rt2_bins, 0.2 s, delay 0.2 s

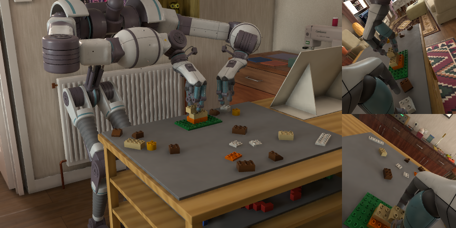R 647 45 83, 0 -1 -100, 100 -8 0, 13, tips 21 35 153, 23 80 154, 9 55 80. L 612 240 64, 0 -1 -100, -32 95 -1, 22, tips 21 -29 153, 22 -87 155, 9 -55 93. Base. Camera 1788 -888 546, -77 55 -32, 59 81 -2

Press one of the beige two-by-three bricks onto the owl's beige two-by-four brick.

0 128 128 126 128 128 128 255 128 128 128 128 128 128 128 128 128 128 128 128 128 128 128 208 128 128 128 128 128 128 128 128 128 128 128 128
